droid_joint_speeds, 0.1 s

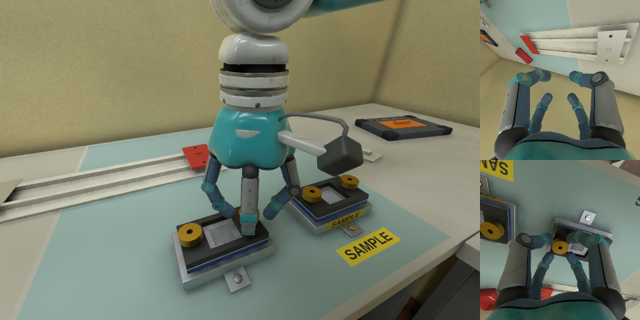R joints 85 31 -84 109 -96 78 -165, 356 -41 49, 0 1 -100, 17 99 1, 33, tips 0 -23 123, 23 0 123, 0 23 123, -24 0 123. L joints 64 104 -69 133 -87 30 -173, 418 307 183, 52 -46 -72, -56 45 -69, 41, tips 0 28 123, 27 0 123, 0 -27 123, -27 0 123. Torso joints 452. Base. Head -6 29. Camera 167 -10 222, 87 -10 -48, -11 -99 0

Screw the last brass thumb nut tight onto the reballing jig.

[-0.01, 0.00, 0.00, -0.03, 0.01, 0.00, 0.01, 0.79, 0.000, 0.046, 0.005, -0.028, 0.000, 0.011, 0.000, -0.049, 0.000, 0.041, 0.000, 0.010, 0.00, 0.00, 0.00, 0.00, 0.00, 0.00, 0.00, 0.67, 0.000, 0.000, 0.000, 0.000, 0.000, 0.000, 0.000, 0.000, 0.000, 0.000, 0.000, 0.000, 0.000, 0.000, 0.000, 0.00, 0.00, 0.00]
